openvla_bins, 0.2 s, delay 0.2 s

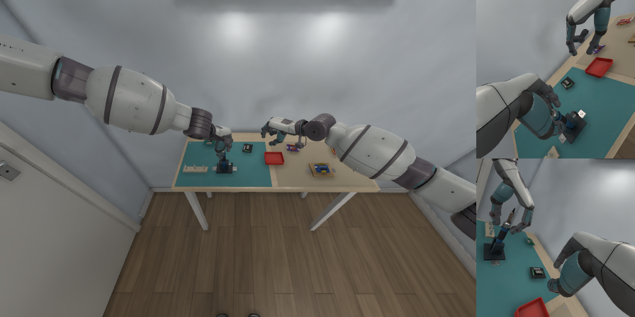R 145 -95 772, -27 41 87, -66 -74 15, 16, tips 21 32 153, 23 83 154, 9 54 93. L -68 -32 732, -2 67 74, -37 68 -63, 33, tips 22 -31 153, 34 -85 155, 9 -84 155. Base. Head 0 49. Camera 1443, 0 -66 -75

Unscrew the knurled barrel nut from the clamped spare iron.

128 128 128 128 128 128 34 128 128 128 128 128 128 128 128 128 128 128 128 129 139 140 71 128 128 128 128 128 128 128 128 128 128 128 128 128 128
